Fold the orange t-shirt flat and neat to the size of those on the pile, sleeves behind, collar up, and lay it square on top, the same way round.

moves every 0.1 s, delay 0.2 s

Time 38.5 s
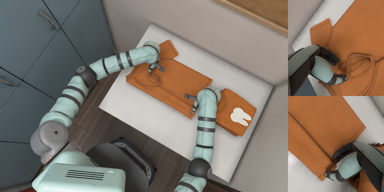C577 R562778301474585454543552573036t513515604i518564605m503563605e554737230 L511777349477589460455454423035t513485604i518437605m504437605e440734323

R504486507512500494500 L504485506510500495500
R504486506511500494500 L503486506510500495500
R504487505510500494500 L503487505509500495500
R503487505510500494500 L503487504508500495500
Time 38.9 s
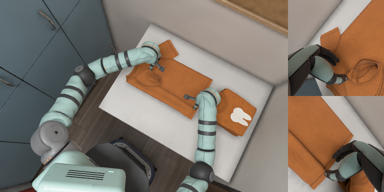C577 R564773305483594469547535581034t513516604i518562605m503563605e556738226 L513772352484595473452469418035t513485605i518437605m504437605e437734324

R502488504509500495500 L502487503507500496500
R502490503508500496500 L501488502506500497500
R502491501507500496500 L501490501506500497500
R501492500505500497500 L501492500505500497500
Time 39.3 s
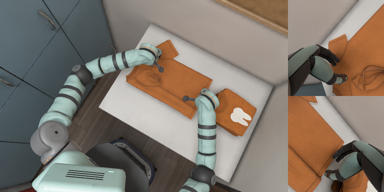C577 R566768308490598483550520585034t513516604i518562605m503563605e558740223 L514767355490598484451481415035t513484605i518437605m504437605e435733325

R499495500503500499500
hold
R500499499
hold
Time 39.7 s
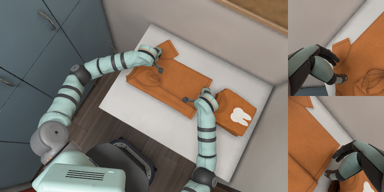C577 R566767308493599488550514585034t513516604i518562605m503563605e559740222 L515765355493599488450486414035t513484605i518437605m504437605e434733325

L499498498t500502500i500497500m500497500
L497498494503500499500t500508500i500492500m500492500
L495499490506500497500t500510500i500490500m500490500
L494500486509500495500
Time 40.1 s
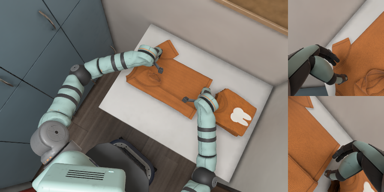C577 R566767308493599487550514585034t513516604i518562605m503563605e559740222 L514766354494599490450488414040t513486605i518434605m504434605e433734325

L492502483510500494500
L492504482512500493500
L492505483513500492500
L493507484514500492500
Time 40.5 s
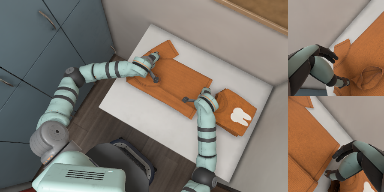C577 R566767308493599487550514585034t513516604i518562605m503563605e559740222 L511767349503600506450507414055t513494605i518427605m504427605e424739323

L494509487514500492500
L495511490512501493500
L496513493510500495500
L497514494508500496500
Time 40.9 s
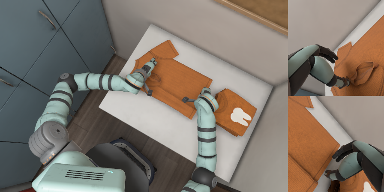C577 R566767308493599487550514585034t513516604i518562605m503563605e559740222 L509771344515595526452530417055t513494605i518427605m504427605e416746318

L498515495506500497500
L499513497505500497500
L500511499504500498500
L503505504
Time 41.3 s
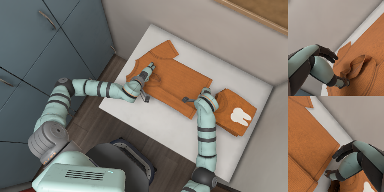C577 R566767308493599487550514585034t513516604i518562605m503563605e559740222 L508778343520591535454540421055t513494605i518427605m504427605e413750315

L505501508
L506498510e506493506
L506498510e507493507
L506498510
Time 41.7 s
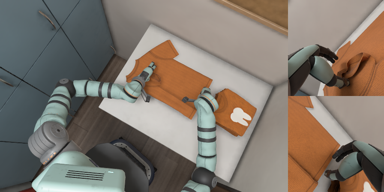C577 R566767308493599487550514585034t513516604i518562605m503563605e559740222 L510780346521591537455542421055t513494605i518427605m504427605e415749315

L507498510
L506498510
L506498509
L506498510
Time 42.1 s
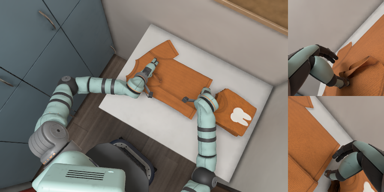C577 R566767308493599487550514585034t513516604i518562605m503563605e559740222 L513780351521591537455542421055t513494605i518427605m504427605e418747317

L506498510
L506498510
L507498510
L507498510
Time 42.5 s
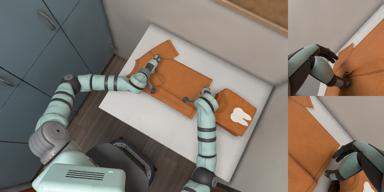C577 R566767308493599487550514585034t513516604i518562605m503563605e559740222 L516780356521591536455542421055t513494605i518427605m504427605e421746318

L506498509e508493504
L506498509
L506497510
L504494507498500501500
